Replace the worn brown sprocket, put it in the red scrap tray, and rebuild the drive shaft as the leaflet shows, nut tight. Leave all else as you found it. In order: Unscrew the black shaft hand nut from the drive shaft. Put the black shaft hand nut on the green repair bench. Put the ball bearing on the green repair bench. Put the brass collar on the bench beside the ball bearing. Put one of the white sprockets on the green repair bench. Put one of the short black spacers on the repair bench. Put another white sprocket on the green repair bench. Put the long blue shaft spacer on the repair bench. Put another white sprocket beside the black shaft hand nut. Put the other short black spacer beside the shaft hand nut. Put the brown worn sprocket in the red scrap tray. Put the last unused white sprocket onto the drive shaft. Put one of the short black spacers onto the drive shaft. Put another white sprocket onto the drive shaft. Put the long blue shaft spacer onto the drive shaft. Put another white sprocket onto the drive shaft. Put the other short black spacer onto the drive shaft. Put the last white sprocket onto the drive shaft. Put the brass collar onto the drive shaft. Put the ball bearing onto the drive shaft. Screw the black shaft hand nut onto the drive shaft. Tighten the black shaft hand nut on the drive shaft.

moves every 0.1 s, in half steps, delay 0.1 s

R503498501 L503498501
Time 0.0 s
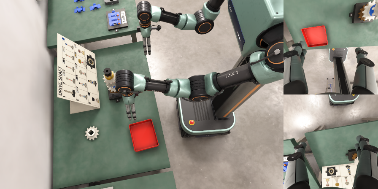C567 R491734434500600500506500400126t500425646i512574647m488574647e567701438 L473721334500600500494500600126t500575645i512426647m488426647e549688337

B501500505
B504500519
B507500538
B510500553
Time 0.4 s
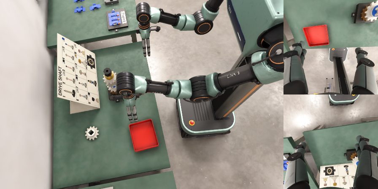C567 R489734430500600500510500400126t500425646i512574647m488574647e565701437 L475721330500600500491500600126t500575645i512426647m488426647e549688335

B512500563
B513500565
B511500559
B509500548
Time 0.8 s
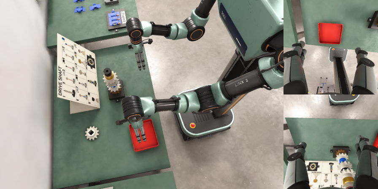C567 R479734407500600500527500404126t500425646i512574647m488574647e553701427 L482722305500600500473500596126t500575645i512426647m488426647e555688325

B505500532
B502500514
hold
hold
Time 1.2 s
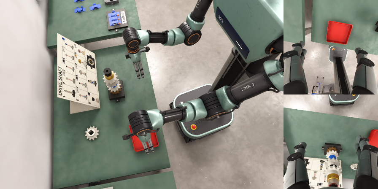C567 R477734396500600500535500406126t500425646i512574647m488574647e548701421 L488721295500600500465500594126t500575645i512426647m488426647e560689319

hold
hold
hold
hold
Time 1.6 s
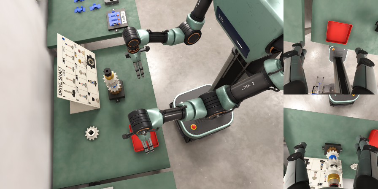C567 R476734396500600500534500406126t500425646i512574647m488574647e548701421 L488721295500600500466500594126t500575645i512426647m488426647e560688319

hold
R501496502500502500500t500501500i500499500m500499500 L504500500
R496492498498512501500t500509500i500491500m500491500 L513510494499498503500
R490484495498526504500t500512500i500488500m500488500 L524524485496496505500
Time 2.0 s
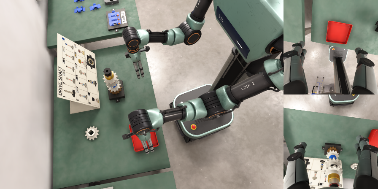C567 R476734396500600500533500406126t500426646i512573647m488573647e548701421 L488722295500600500465500594126t500575645i512426647m488426647e560688319

R480476491497544507500t500511500i500489500m500489500 L539544475494492509500
R475468490495558508500t500508499i500490499m500490499 L551556469492488510500
R474468489495558508500t500507500i500489500m500489500 L559556466492490510500
R476472489494554506500t500506500i500489500m500489500 L557548470492492510500
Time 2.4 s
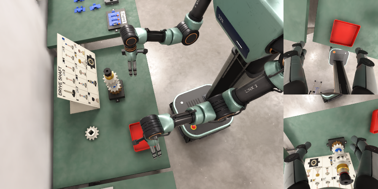C567 R471729394495600498500498400102t500439646i512558647m488558647e545700420 L496731290494600495459502591126t500575645i512426647m488426647e570695318

R476474489493554504500t500506500i500488500m500488500 L559544474490492511500
R475476490493556504500t500507500i500489500m500489500 L560540475490492511500
R475478490495552503500t500508500i500489500m500489500 L562536479490494511500
R477478491494548502500t500508500i500488500m500488500 L562530481490496511500
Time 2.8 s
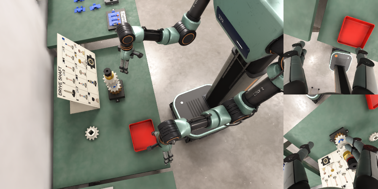C567 R466724392491600497461494408081t500447646i512545647m488545647e540698418 L508741284487598488454504589126t500575645i512426647m488426647e586702317

R477478491494548502500t500508500i500495500m500495500 L558524486492498510500
R475480490494554502500t500509500i500495500m500495500 L557520489492498510500
R474480489494552502500t500509500i500496500m500496500 L556514495492500510500
R474482489493552500500t500509500 L557510496492500510500
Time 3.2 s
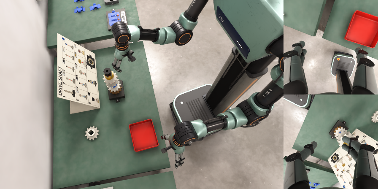C567 R460720389489599496431490428064t500457646i512537647m488537647e535695417 L520746281480596482452506588126t500575645i512426647m488426647e604705316

R471482488493554500500t500502499i500496499m500496499 L550504501494502509500
R469482489493558497500t500508499i500492499m500492499 L543500503495502508500
R466482488494564494500t500502500i500499500m500499500 L549498509494504509500
R462480486494570494500t500508499i500496499m500496499 L560494516493506512500
